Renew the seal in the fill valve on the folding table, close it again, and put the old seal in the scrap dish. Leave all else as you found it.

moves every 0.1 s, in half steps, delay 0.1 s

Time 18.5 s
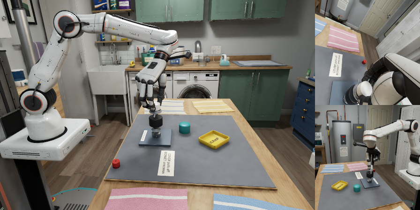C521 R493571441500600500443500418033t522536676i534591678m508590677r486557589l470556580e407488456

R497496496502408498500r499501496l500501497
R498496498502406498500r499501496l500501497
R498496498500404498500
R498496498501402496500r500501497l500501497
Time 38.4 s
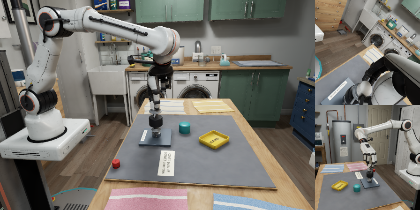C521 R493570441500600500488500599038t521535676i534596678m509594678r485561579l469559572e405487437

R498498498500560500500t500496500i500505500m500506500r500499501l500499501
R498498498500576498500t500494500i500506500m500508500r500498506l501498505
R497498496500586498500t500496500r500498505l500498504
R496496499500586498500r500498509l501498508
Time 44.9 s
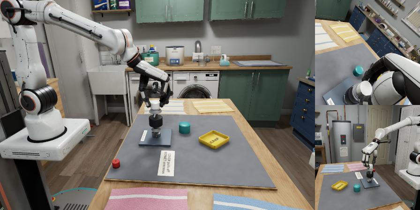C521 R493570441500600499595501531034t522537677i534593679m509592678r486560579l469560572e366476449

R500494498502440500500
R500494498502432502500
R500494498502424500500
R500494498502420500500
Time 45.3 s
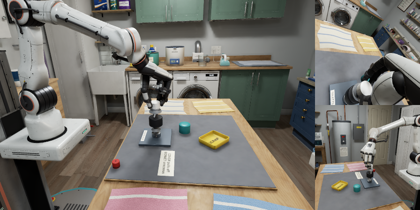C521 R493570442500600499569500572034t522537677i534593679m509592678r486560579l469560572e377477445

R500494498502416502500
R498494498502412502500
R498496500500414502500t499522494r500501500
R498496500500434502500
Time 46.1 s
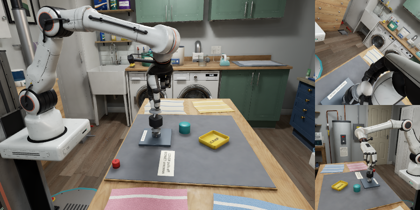C521 R493568441501600500484500599034t520537676i534593679m509592678r486561580l469560572e405487437

R498470500
R498472498
R498480498
R498490498
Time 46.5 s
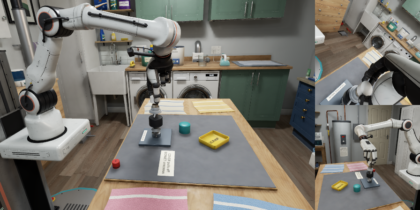C521 R493563442500600500484500599033t520537676i534593679m508592678r486561580l469560572e405487437

hold
R498498500
Rt503523494
hold
hold
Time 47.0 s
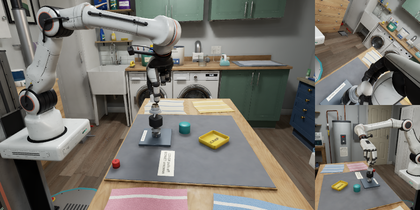C521 R493562441500600500484500599033t520537676i534593679m508592678r486561580l469560572e405487437

R500490498
R503478495500504500500
R516478479500514500500
R536488455500522500500
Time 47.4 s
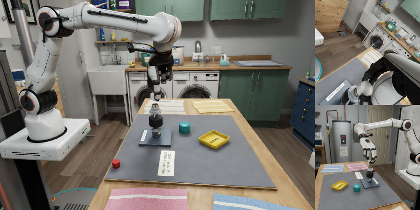C521 R494559441500600500487500599033t521537676i534593679m508592678r486561580l469560572e405487437

R553510435500524500500
R560530428500522498500
R561544426500522498500
R560550428500522498500
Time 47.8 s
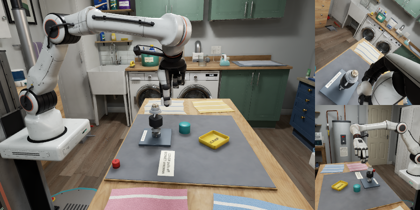C521 R506563427499600500504500600033t521537676i534593679m508592678r486561580l469560572e413494430

R555562435500524498500
R547574445497524496500
R535586457497524496500
R523596471499524496500
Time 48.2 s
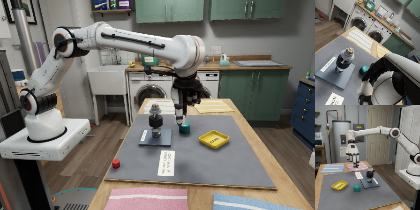C521 R518578414498600501522500598033t521537676i534593679m508592678r486561580l469560572e422505422

R513602481499524496500
R503600493497522496500
R498584500497516496500t504522494i498486496
R496562501497512496500
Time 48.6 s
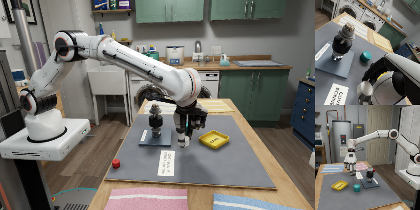C521 R521599410498600501538500592033t521537676i534593679m508592678r486561580l469560572e424508419

R498540500
R498526500
R496516503500500498500
hold
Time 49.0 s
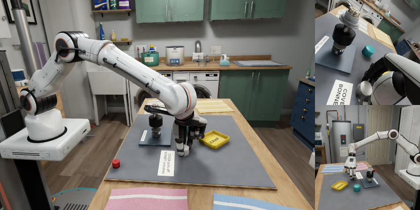C521 R521608410499600500542500591033t522537677i534593679m508592678r486561580l469560572e424508419

R498500500
hold
Rt501522495i498487496m500491497
Rt501511498i499494499m500496499
Rt500499500i500501500m500499500
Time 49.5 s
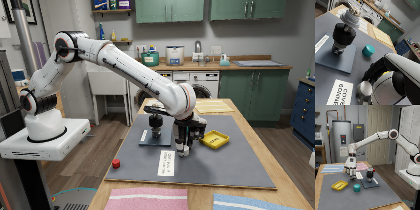C521 R521608410500600500542500591033t522537677i534593679m508591678r486561580l469560572e424508419

R498498500m500501500
Rt500499500i500502500m500502500
R498496500t500499500i500502500m500503500
R498492500t500497500i500503500m500503500
R498482500500502500500t500491499i500510499m500510499r500498506l500499502
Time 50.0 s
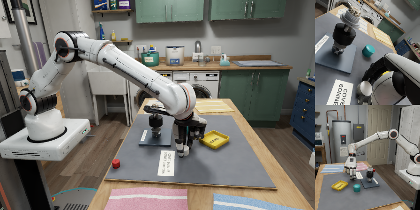C521 R521608410500600500542500591039t522534677i534596679m508594678r486561580l469560572e424508419

R498472500500506500500t500487500i500514500m500515500r500498505l501497507
R493450505500512500500t500484500i500517500m500518500r500496506l501498505
R486426513500520500500t500488500i500513500m500514500r500498507l501498508
R476412525500526500500t500494500r500499507l501499506
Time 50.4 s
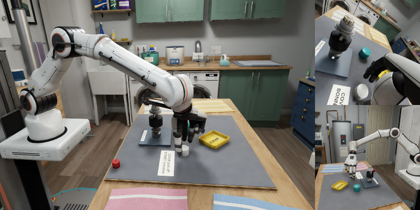C521 R520600411500600500548500588071t522519677i534612679m508612678r486557586l469557578e421504420

R462410538500530500500r500500506l501499506
R451418552500530500500l501500502
R442428562500528500500r500500502l500500501
R439436564500526502500
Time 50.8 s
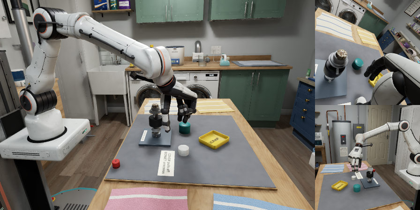C521 R513583419500600500565500576080t522516677i534617678m508617678r486557593l470556584e405489430

R437438565500526502500
R436442563500526502500
R442446560500524500500
R454456549500518500500
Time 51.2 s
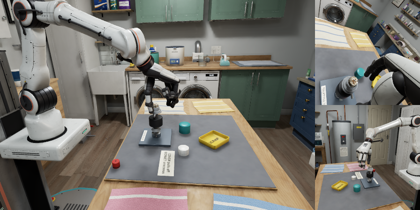C521 R498569434501600500581500559080t522516677i534617678m508617678r486557594l469556584e383478442

R469472532500512502500
R483486515
R494494503502502502500
hold
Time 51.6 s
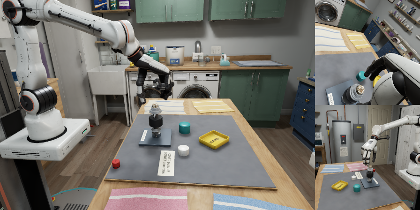C521 R492563441501600499585500552080t522516677i534617678m508617678r486557594l469556584e370476447

hold
R500500500t500501500
R500506502t500506500i500494500m501494500
R503516504t500512500i500488500m501488500
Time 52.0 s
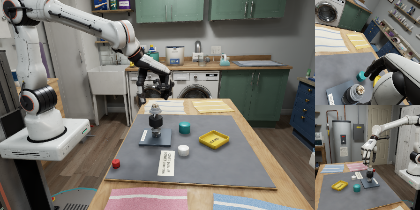C521 R492563441500600500586500552079t522516677i534617678m508617678r486557594l469556584e370476447

R502524502t500512500i500488500m500488500
R500526502t500511500i500488500m500488500
R500520502t500509500i500487500m500488500
R500512500t499509500i500487500m500488500
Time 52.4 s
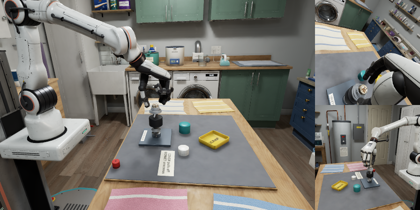C521 R493569441500600500585500552051t522530677i534602678m509602678r486557594l469556584e372476447

R498506498t499510500i500486500m500488500
Rt500510500i500486500m500488500
R498498500t500511500i500488500m500488500
Rt500511500i499499499m500495500
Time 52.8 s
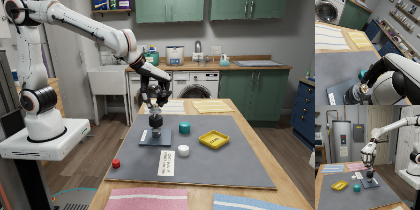C521 R493570441500600500585500552023t521542677i535586679m509587678r486557594l469556584e373476446

Rt500501499i499494498m500498499
R496500499t501511496i498490496m499494496r500500498l501500499
Rt502521492i497483495m499487494r500500496l501501496
R498498498t503529490i496481494m499484493r500500496
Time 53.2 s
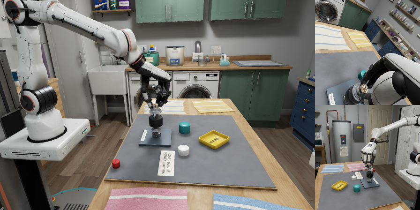C521 R493570441500600500585500552020t521544676i535585679m509585678r486557593l470556584e373476446

R496496499t503530490i496481494m499484493r500500496l501501496
R496496499t504528490i496481493r500500496l501501497
Rm499484492r500500496l501501497
R496496499r500501496l500501497
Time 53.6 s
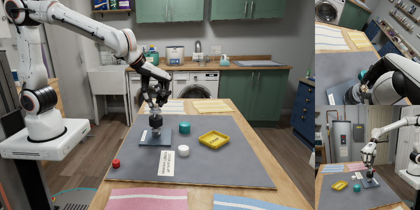C521 R493570442500600501585499552017t520545676i534584679m508585679r486557587l470557579e373476446

R496494499r500501496l500501497
R496492499
R496488499i496480493r499501496l500501497
R496484499
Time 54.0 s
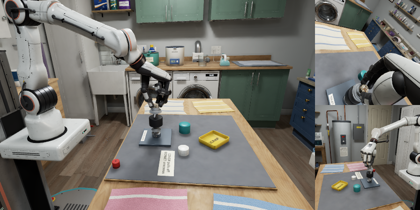C521 R493570441500600501585500552017t520546676i534585679m508585679r486558583l470558575e373476446

R498478498
R498472498t505526491i496479492r500502498l500500498
R498464498
R498462498t505527490m500488494r500502499
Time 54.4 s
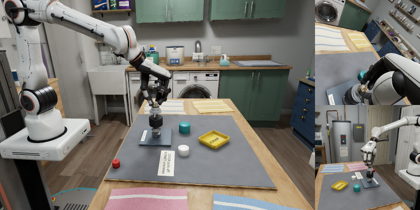C521 R493566441500600501585500552016t520546676i535584679m508582677r486559580l469559573e372476447

R498476500
hold
hold
hold
